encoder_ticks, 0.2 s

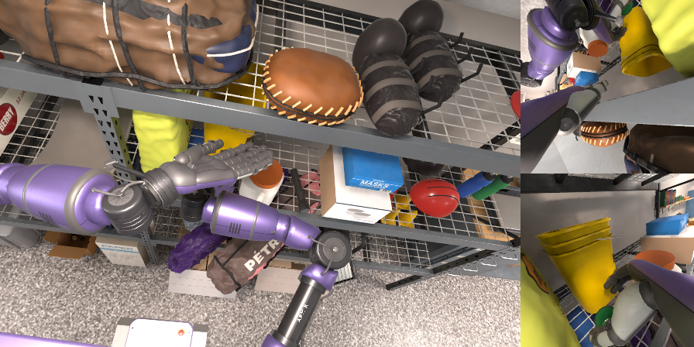R joints 106 30 -96 113 44 -95 157, 869 -140 1318, 66 35 -67, 50 -87 3, 118, tips 26 9 218, 42 154 219, 11 153 219, -17 70 115, -37 69 105. L joints 118 11 -68 103 43 -65 -84, 704 -184 1829, 80 -31 52, -22 65 73, 52, tips 97 -182 130, 47 -251 170, 8 -268 179, -31 -253 171, -70 -215 149. Torso joints 567. Camera 163 -181 2442, 52 -14 -85, 6 -98 20
3259,2391,955,3331,2547,969,3840,118,26,9,218,42,154,219,11,153,219,-17,70,115,-37,69,105,3388,2175,1278,3223,2540,1310,1093,52,97,-182,130,47,-251,170,8,-268,179,-31,-253,171,-70,-215,149,567

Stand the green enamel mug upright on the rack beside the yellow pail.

3283,2395,968,3329,2564,959,3815,117,26,9,217,42,154,219,11,153,219,-17,70,115,-37,69,105,3388,2174,1278,3223,2540,1310,1093,53,97,-182,130,47,-251,170,8,-268,179,-30,-253,170,-69,-215,148,567
